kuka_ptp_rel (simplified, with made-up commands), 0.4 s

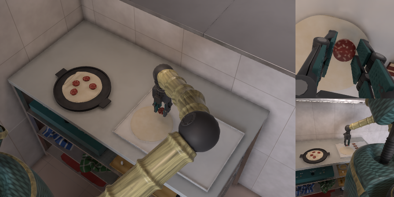R joints 121 25 44 94 -60 -61 48, 801 -118 72, 0 0 -100, 2 -100 0, 35. Torso joints 553. Camera -16 -600 1340, 51 35 -78, 55 -83 -1

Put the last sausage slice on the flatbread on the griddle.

PTP_REL {A1 -0.39, A2 -7.27, A3 2.58, A4 0.41, A5 1.42, A6 1.20, A7 7.07}
GRIP(35.1)
